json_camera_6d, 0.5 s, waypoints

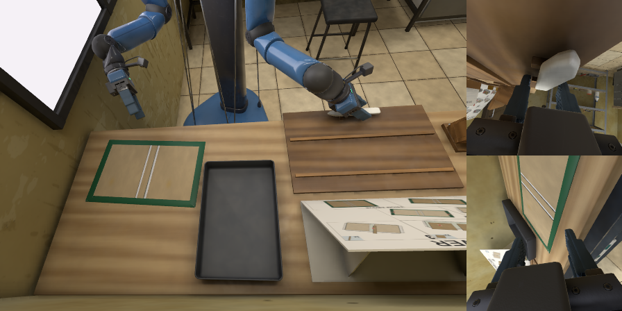R -307 -136 721, 42 91 4, -14 3 99, 60. L 407 -143 713, 82 27 51, 0 -88 48, 40. Base. Camera 620, -9 -47 -88
{"right": {"position": [-0.307, -0.136, 0.721], "rotation": [-0.897, 0.421, -0.137, -0.139, 0.026, 0.990], "gripper": 0.060}, "left": {"position": [0.407, -0.143, 0.713], "rotation": [-0.573, 0.392, 0.720, -0.003, -0.879, 0.477], "gripper": 0.040}, "base": [0.000, 0.000, 0.000]}

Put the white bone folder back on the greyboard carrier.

{"right": {"position": [-0.307, -0.136, 0.721], "rotation": [-0.898, 0.417, -0.138, -0.140, 0.026, 0.990], "gripper": 0.060}, "left": {"position": [0.402, -0.167, 0.670], "rotation": [-0.580, 0.395, 0.713, -0.007, -0.877, 0.480], "gripper": 0.040}, "base": [0.000, 0.000, 0.000]}
